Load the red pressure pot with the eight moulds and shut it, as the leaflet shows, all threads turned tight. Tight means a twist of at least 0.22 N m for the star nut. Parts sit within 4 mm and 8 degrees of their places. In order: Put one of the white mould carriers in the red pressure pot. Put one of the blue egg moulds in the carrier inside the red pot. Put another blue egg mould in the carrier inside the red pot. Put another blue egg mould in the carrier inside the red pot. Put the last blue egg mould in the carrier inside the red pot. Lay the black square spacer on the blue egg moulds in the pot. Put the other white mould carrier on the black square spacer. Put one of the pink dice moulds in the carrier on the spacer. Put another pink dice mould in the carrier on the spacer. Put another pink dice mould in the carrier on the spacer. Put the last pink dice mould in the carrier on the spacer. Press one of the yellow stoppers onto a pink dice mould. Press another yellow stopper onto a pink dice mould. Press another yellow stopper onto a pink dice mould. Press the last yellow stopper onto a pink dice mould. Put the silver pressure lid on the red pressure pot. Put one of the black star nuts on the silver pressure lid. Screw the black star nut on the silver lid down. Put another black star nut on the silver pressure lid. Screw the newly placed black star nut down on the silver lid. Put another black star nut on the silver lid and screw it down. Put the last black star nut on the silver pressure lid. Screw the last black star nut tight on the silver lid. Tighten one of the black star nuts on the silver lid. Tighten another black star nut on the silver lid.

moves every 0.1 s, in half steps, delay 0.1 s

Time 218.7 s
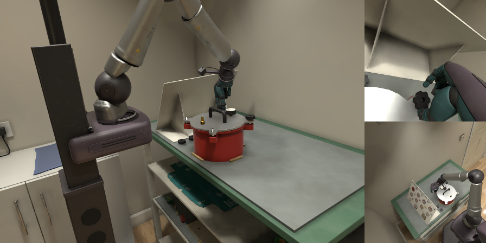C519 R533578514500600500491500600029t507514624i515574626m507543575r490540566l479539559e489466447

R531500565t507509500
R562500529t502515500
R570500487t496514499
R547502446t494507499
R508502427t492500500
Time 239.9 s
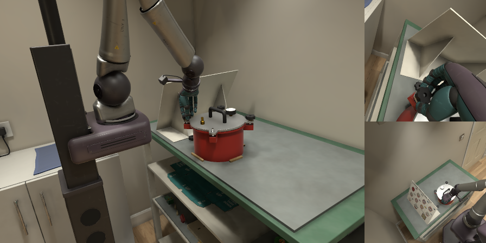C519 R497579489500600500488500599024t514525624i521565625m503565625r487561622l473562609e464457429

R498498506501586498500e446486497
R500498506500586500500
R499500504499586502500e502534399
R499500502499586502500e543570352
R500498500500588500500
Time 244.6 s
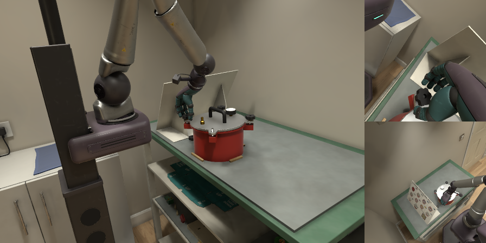C519 R497579490500600500443500582042t515518625i521575626m504575625r487576622l472578609e475461429

R499500502500506500500t500505500i500493500m500495500r500495500l500496500
R498500499501508498500t500500499i500493500m500495500r500495500l500495500
R498500499501512498500i500494500m500495500r500495500l500495500
R498500499500524500500i500498500m500495500r500495500l500495500
R500500500500538500500i500499499m500495500r500495500l500495500
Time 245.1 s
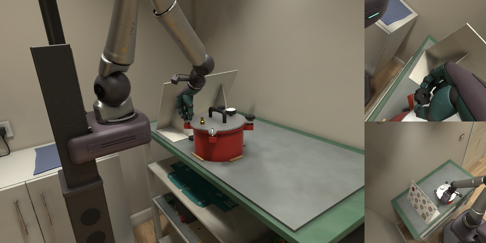C519 R497579490500600500447500585033t514520624i521568626m504567625r487568622l472570609e474460429

R500498500500556500500t501500500m500495500r500495500l500495500
R500498500500570500500t501501500i500497499m500499499r500494500l500493500
R500498500501580498500t502518497i500489498m500495498
R500500500501586498500t503534489i499481494m500490495
R500500500501588498500t505543481i499476490m500487494e434478516
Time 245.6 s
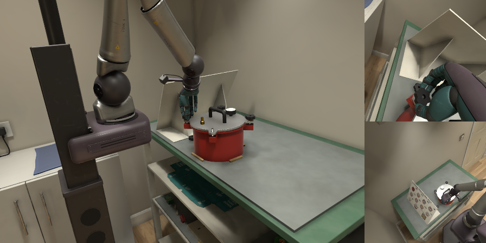C519 R497579491500600500487500599027t514523624i522565625m504564625r487560622l472562609e466457429

R500500500500588500500t507538485i499479492m501489496
R499500502500586500500t510541482i498478491m501488495
R497500503500584500500i497478491m501491496
R496502501499574502500t514539482e518548377
R496500499499562502500t517540482e549572348
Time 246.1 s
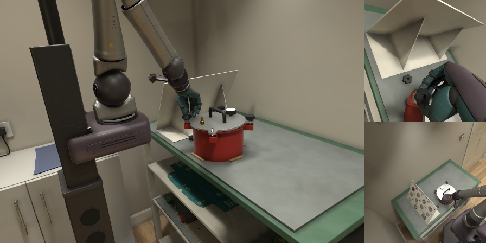C519 R497579491501600500545500589020t505526622i522561624m504561624r487559622l472561609e455454429

R498498499499552502500
R500498500500546500500t522538483m500489496e557566405
R499498502501540498500
R499498502501536498500t523538482i497478491
R499498502501532498500
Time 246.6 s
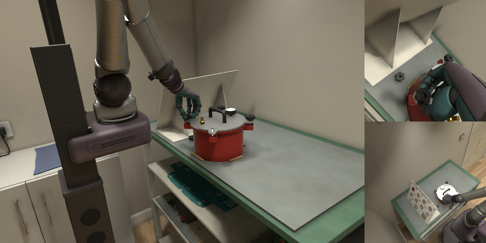C519 R497579490500600500572500570019t504528622i523562625m503563624r487559622l472561609e464466407

R499498504500532500500t524538482i496478490
R497500501500492500500i494477489m501488495
hold
hold
Rt523538481i499477490
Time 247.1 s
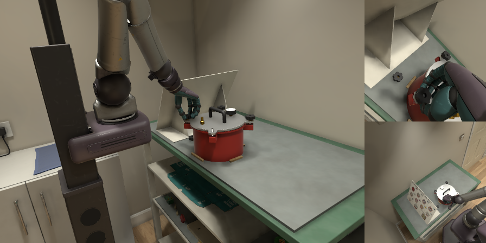C519 R497579490500600500574500568020t507528622i520564625m503562624r487559622l472561609e465467406

hold
R500500500500500500500t512521494i500488496m501495498
R499500502500500500500t499500500i500499500m500500501
R499498502t499498500i500501500m500502500r500502500l500502500
R499496502500500500500t499496500i499503500m500504500r500505500l500505500
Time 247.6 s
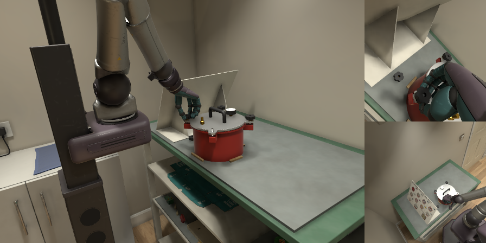C519 R497579490500600500573500569023t507527623i521566625m502563625r487559622l472561609e465467406

R501480503499500497500t502490500i499510500m500511500r500511500l499514500
R501458504496502492500t506486501i500516500m501515500r500516500l498517500e437470519
R502440526491504484500t506491501i501512500r500514500l500513500e450468530
R508434559489506477500t505497501i501503500m501505500l502507500e480460565
R510448579487506477500t503501501i501498500e498452601
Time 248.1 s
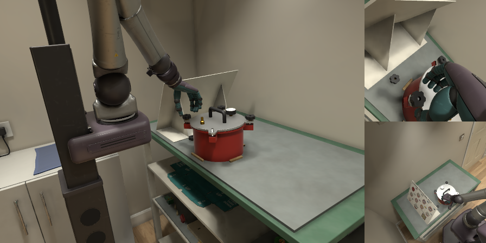C519 R498573492505600497574498568051t512514623i520581625m503579625r487577622l471580610e458463409

R510470573489506482500m501499500e496450614
R504490556492504487500e485458609
R504500539495504490500i500499500e472464602
R504504533497502491500e462468601
R504508531497502491500e465474598
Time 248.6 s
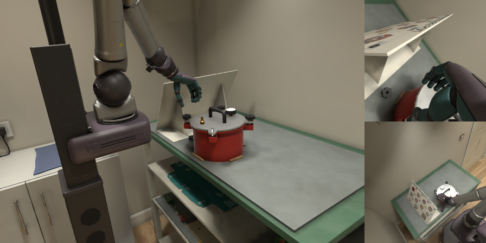C519 R500568504516598490576495565049t514515624i521579625m504578625r487579622l473581610e456454429

R503508530497502491500
R505508529497504491500
R505520529496504488500
R505534529494504487500
R501554522493502489500
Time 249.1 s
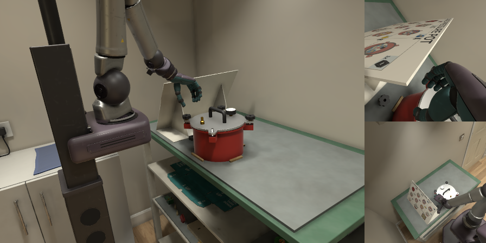C519 R501570510522597487577491563048t514515624i521578625m504578625r487579622l473581610e455452444

R500564513
R496570505497500495500
R496574501e625572550
R496576499e616580551
R499578497e607584552
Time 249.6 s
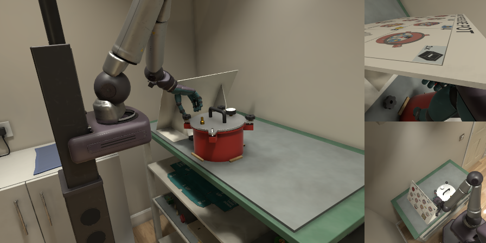C519 R501583512526595484577489563048t514515624i521578625m504578625r487579622l473581610e485463452

R499580497e594586554
R498580499e583586553
R496576499e571586551
R496570499e561582546
R497552497
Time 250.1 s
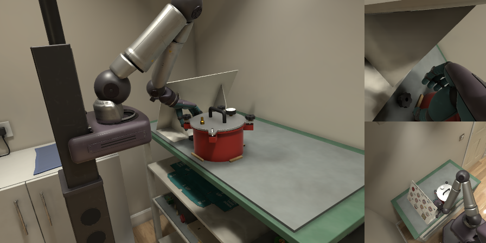C519 R501599512526595484577490563048t514515624i521578625m504578625r487579622l473581610e504480462

R499532497
hold
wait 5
R501498498
hold
hold
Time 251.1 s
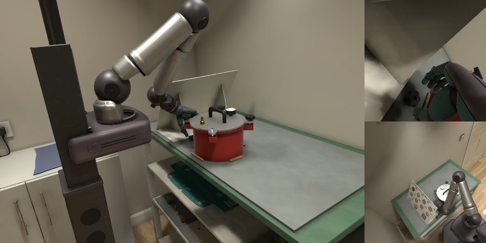C519 R501605512526595484577489563048t514515624i521578625m504578625r487579622l473581610e509488466

hold
R501512498t501505500i500495500m500495500r500495500l500497500
R501526498
R501538498t500505500i500495500m500496500r500495500
R501540498t500504500i500495500m500496500r500495500l500497500
R499530497t500504500i500496500m500496500r500495500
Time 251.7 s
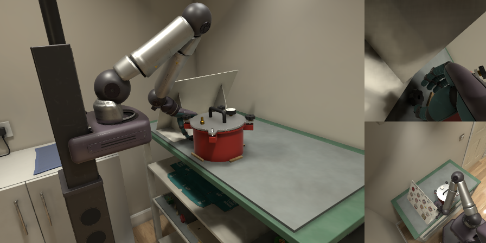C519 R502609512526595484577489563038t515520624i521573625m504573625r487573622l473578610e511491468

R498520499t500499500i500495500m500496500r500495500l500497500
Ri500495500m500496500r500495500l500497500
R499504497i500495500m500501500r500495500l500497500
Ri500495500r500495500l500497500
Rt501500500i500499500m500499500l500494500
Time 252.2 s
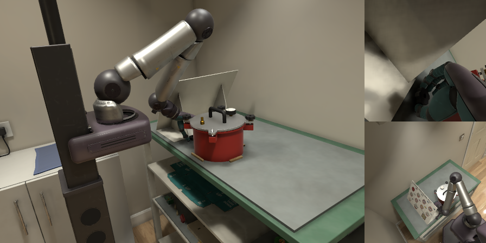C519 R502612513526595484577489563032t514521624i521566625m504570625r487565622l473574610e513495471

Rt502506499i500498499m500497500l500491500
Rt502511498i500495498m500496499
Rt502514498i500493498m500496499
hold
R501490498i499492498m500496499r500499500
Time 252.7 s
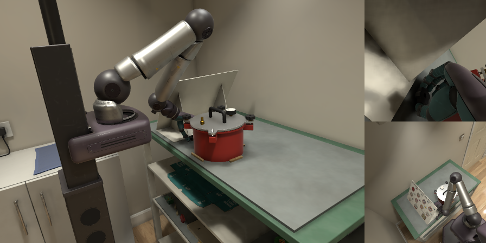C519 R501612513526595484577490563029t514523624i522565625m504569625r487563622l472564610e513495470

R501468498t502514497m500495499r500498500l500499500e485468480
R501444498t502511498l500498500e470442469
R499426497t501509498i500493498m500496499e457422458
R497418497e444412454
R499416497e434408451
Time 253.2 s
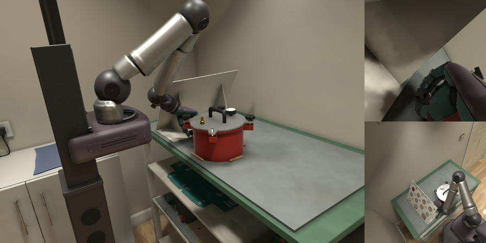C519 R502603513526595484577489563028t514523624i521565625m504568625r487561622l472562610e510488467

R499416497i499494499e424408449
R499416497e414410448
R498416499e404414447
R496418499e394418446
R496418499e384422449
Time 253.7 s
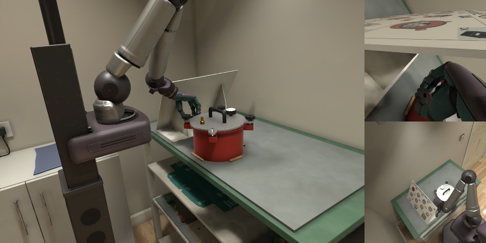C519 R502585513526595484577489563028t514523624i521565626m503568625r487561622l472562610e490466454

R497420497e372426453
R499420497500506500500e365434463
R499422496500516500500e360444477
R504426480500530500500e354452489
R511434453500544500500e332460503
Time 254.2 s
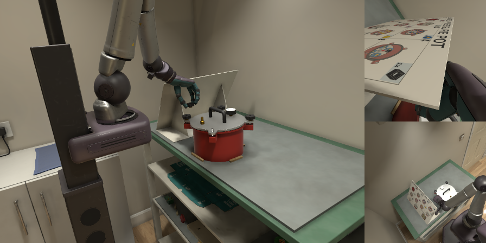C519 R502571512526595483580489559028t514523624i521565626m503568625r487561622l472562610e470455448

R520450420500558500500e316470527
R527468395500570500500e334484542
R531482382500578500500e393496536
R533492376500582500500t500511498i500492498
R533500376500582500500t500513498m501496499
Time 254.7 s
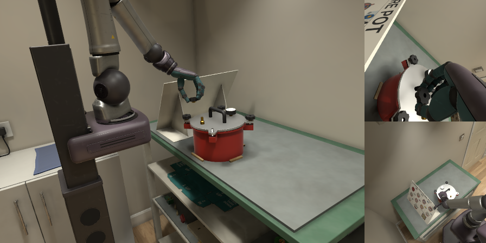C519 R506563493515595473598489515028t514523624i521565626m503568625r487561622l472562610e437450452

R532508378499584502500t501514497i500491498
R529514381499584502500
R529518387500584500500
R528520391498584499500i499491497m500495498
R526524397498582499500
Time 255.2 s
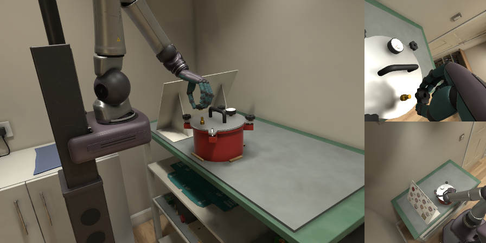C519 R511565472499595470593490464028t513524624i522565626m504568625r487561622l472562610e451451446

R524526403497580501500
R521528410497576501500
R518526420498568499500
R514522433498558499500t502509498i499493498m501497499
R510516451498542499500t503510498
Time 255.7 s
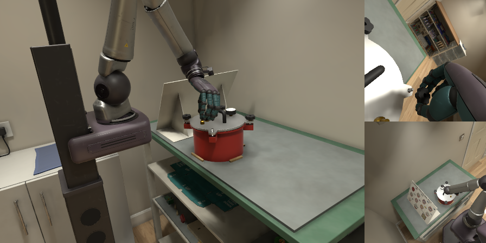C519 R516570454483595475562490422027t513524624i522565625m504568625r487561622l472562610e469456440

R506510470t503509498
Rt502510498i499494498
R499500496500504500500
hold
hold
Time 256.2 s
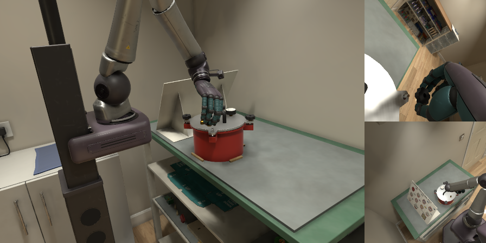C519 R517572449480595477550490414028t515523624i521565625m504568625r487561622l472562610e474458438

R508502509503500499500
R514506515503500497500
R516514516
R511520512503500497500
R506520506
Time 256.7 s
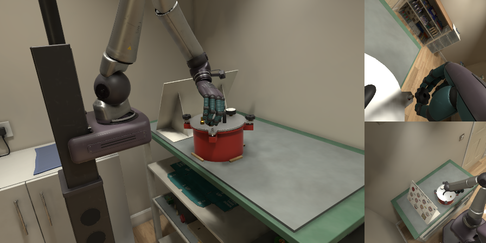C519 R519573451481596478550490414028t515523624i521565625m504568625r487561622l472562610e477460438

R501520503
R500518500
R498518499
R498514499
hold
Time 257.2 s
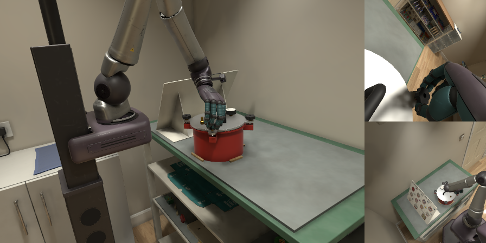C519 R519577452481596479550491414028t514523624i521565625m504568625r487561622l472562610e482462438

hold
Rt501512497i499492498
Rt501513497m500496499
Rt501514497i500491498
Rt501507499i500495499m500498499
R499502497500498500500t501500500i500499500m501500500
R499502497503498497500t500498500i500502500m500502500r500502500l500502500
R497500497509498491500t500496500i500504500m500504500r500505500l500505500
R496498494518500485500t500493500i500510500m500508500r500514500l500510500
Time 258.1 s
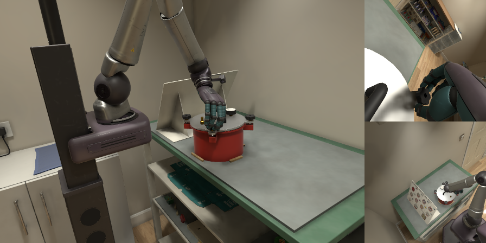C519 R519578452482596479550491414032t514521624i521567625m504570625r487562622l472563610e482462438

R494496492527500477500t501494500i500509500r500514500l500512500e434470484
R494496492530500474500t501498500m500504500l500511499
R494496492529498476500
R497498491521498482500
R501500485l500501500
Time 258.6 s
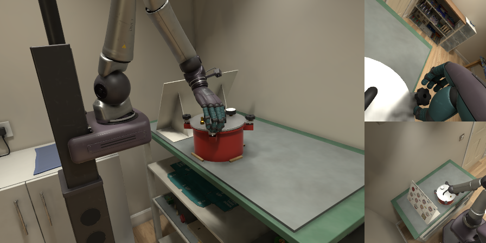C519 R519578451497600496550498413045t515517624i521576625m504577625r487577622l472578609e470457436

R511500485506500496500
R528500492
R542500487
R552500469t501504500
R540500448t502507500
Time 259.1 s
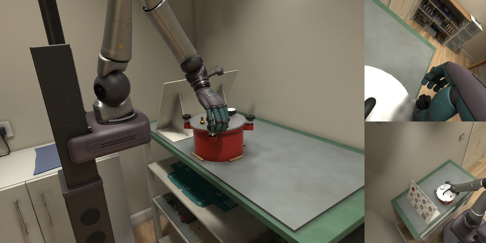C519 R525578449500600500550500414049t515512624i521576625m504577625r487577622l472579609e469457434

R508500431t501507500
R470500437t499509500
R436500464t496507500
R431500504t494503500
R449500546t493499500
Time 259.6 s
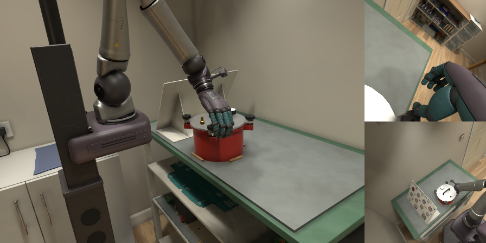C519 R523578440500600500550500413037t518524624i521576625m504577625r487577622l472579609e464455433

R485502565t495495500
R528502562t498492500e556520489
R556502535t503490501e563526477
R569502496t510492501
R551500460t515501501
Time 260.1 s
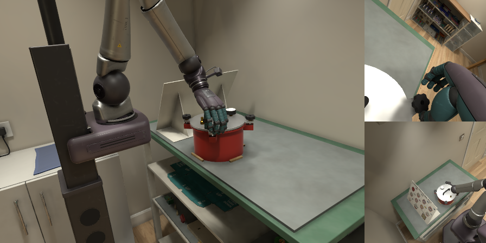C519 R522578449500600500550500414051t503510623i521576625m504577625r487577622l472579609e467456435

R516500434t514509501
R473500436t507514500
R438500465t500513500
R431500504t495509500
R445502545t493501500
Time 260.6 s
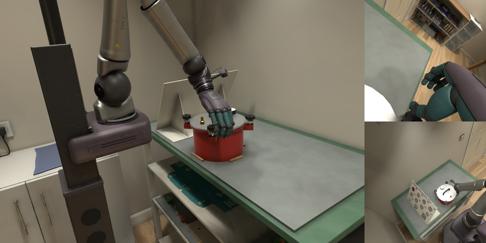C519 R523578440500600500549500413037t525524624i521576625m504577625r487577622l472579609e464456433

R483504564t491494501
R525504565t494486502
R556504540t499481503
R570502504t508478503e549524472
R556502472t518482504e521514473
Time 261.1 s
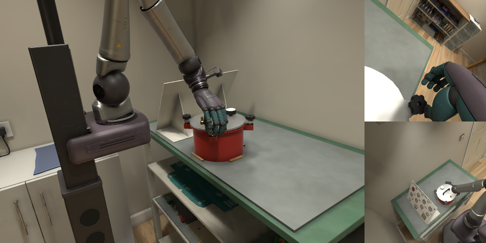C519 R522578447499600500550500413040t494522621i521576625m504577625r487577622l472579609e466456435

R526500447t527494504e489500482
R488500448t533508504e465488499
R458500467t533518504e455482514
R454504506t533522501
R464504545t527521499
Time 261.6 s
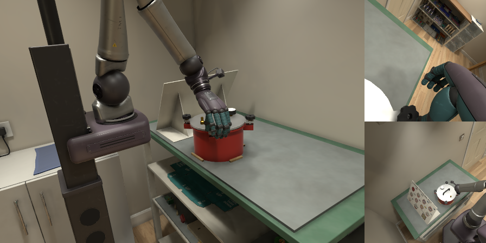C519 R521578440499600500551501414056t511505624i521576625m504577625r487577622l472579609e463455433

R496502564t520517498
R535502564t516509498
R566502541t516503499
R582500502t519503499
R558502458t514511498
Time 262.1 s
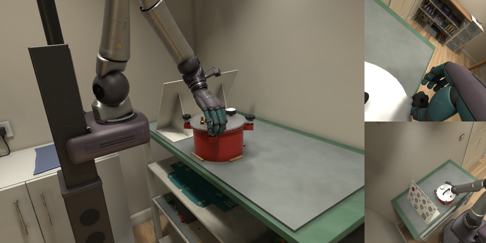C519 R523578449500600500551500414045t526517624i521576625m504577625r487577622l472579609e467456434

R510500432t495500501
R468498443t488495502
R436498470t486494502
R435500510
R448502548t490494500e491494516
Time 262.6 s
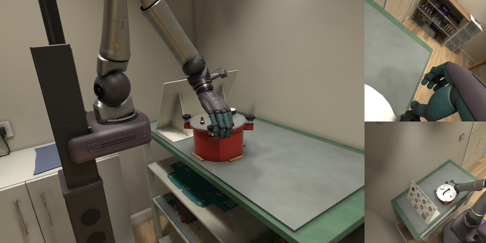C519 R523578440500600500550500413037t523525624i521576625m504577625r487577622l472579609e465456433

R484504566t491489500
R527502566t496486501
R557502544t501488501
R570500519t506494501
R548500508t508500500
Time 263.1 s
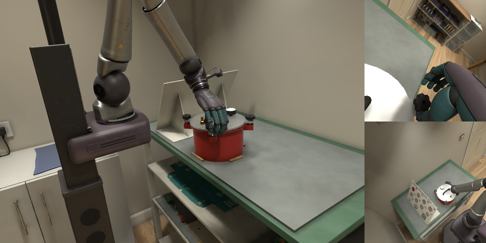C519 R523579449500600500550500414052t508510624i521576625m504577625r487577622l472579609e468457434

R507500517t507505500
R468500521t504506500
R444498515t501506500
R448498504500480500500
R467498497500444500500
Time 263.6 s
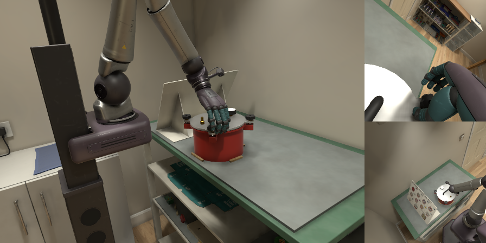C519 R522579452500600500550500414046t516516624i521576625m504577625r487577622l472579609e471458434

R482498496500432500500
R492500497500446500500
hold
R498500499
hold
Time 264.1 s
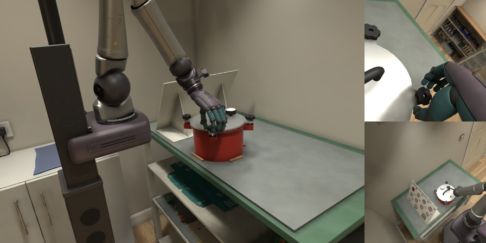C519 R519579452500600500575500434045t515517624i521576625m504577625r487577622l472579609e460454437

hold
R501498498500464500500
R501498498500428500500
R499498497500408500500e434486514
R496500501500406500500
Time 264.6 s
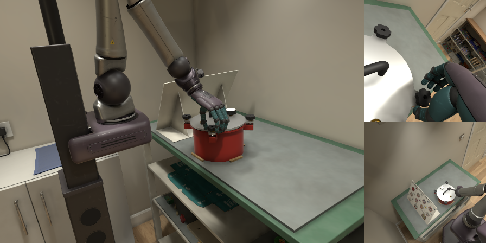C519 R520579452500600500588500452045t515517624i521576625m504577625r487577622l472579609e456452438

R494502500500410500500
R494502500499412502500
R492502497499414502500
R495500496500426500500
R497498495501450498500
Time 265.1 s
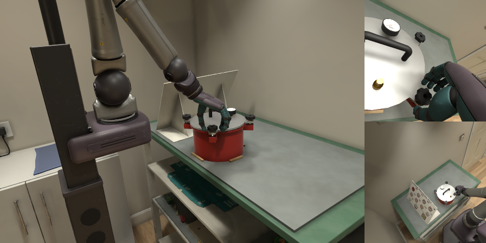C519 R519579452499600500599501517045t515517624i521576625m504577625r487577622l472579609e447453428

hold
hold
R501500503500498500500
hold
hold
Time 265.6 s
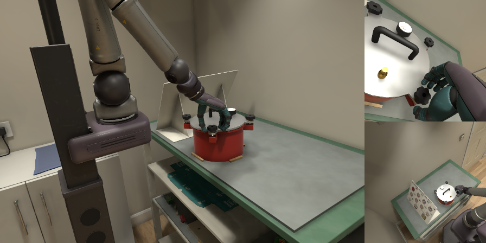C519 R519579452500600500596500528045t515517624i521576625m504577625r487577622l472579609e446455422

hold
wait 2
R498500499500508500500
R498500499500518500500
R500500500500530500500
R500498500500540500500
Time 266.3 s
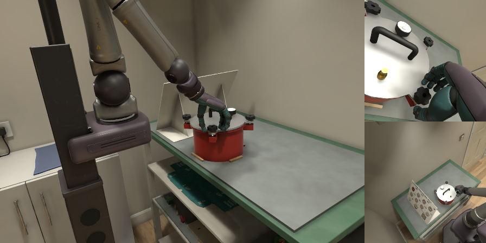C519 R519579452500600500597500524045t515517624i521576625m504577625r487577622l472579609e447455423

R500498500500544500500e509482575
R500498500500546500500
R501498498500548500500
R501498498500548500500
R501498498498548499500
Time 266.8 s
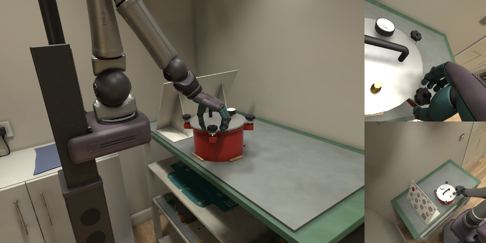C519 R519579452500600500600500495045t515517624i521576625m504577625r487577622l472579609e449451437

R501498498498546499500
R499500497500546500500
R499500497500546500500
R498500499500548500500
R498500499499548502500
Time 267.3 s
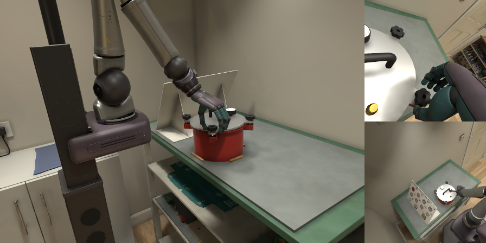C519 R520578452501600500592499461045t515517624i521576625m504577625r487577622l472579609e452451442

R500500500499548502500e535510484
R498500499500546500500
R498500499500546500500
R498500499500546500500
R500500500500546500500
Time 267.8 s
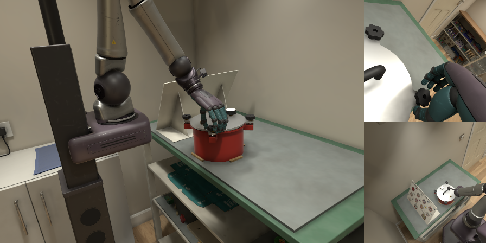C519 R520578452500600500576500436045t515517624i521576625m504577625r487577622l472579609e457453440

R500500500500544500500
R501500498500540500500
R499498497500534500500
R501500490
R505500485500512500500
